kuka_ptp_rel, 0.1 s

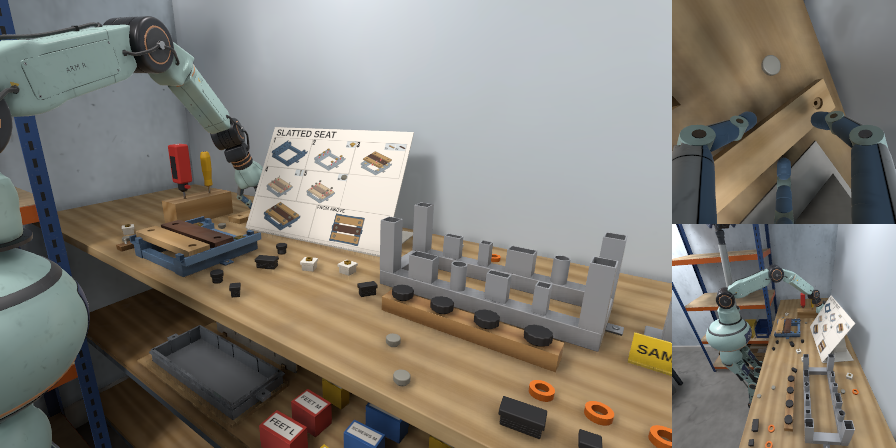R joints -20 61 64 -25 25 98, 711 220 31, 47 1 -88, 46 -86 24, 70, tips 0 -43 147, 37 21 147, -37 21 147. Torso joints 307. Base. Camera -114 -726 354, 74 60 -30, 62 -78 -2

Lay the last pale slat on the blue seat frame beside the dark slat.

PTP_REL {A1 0.02, A2 0.09, A3 -0.17, A4 0.09, A5 0.07, A6 -0.10}
GRIP(70.4)
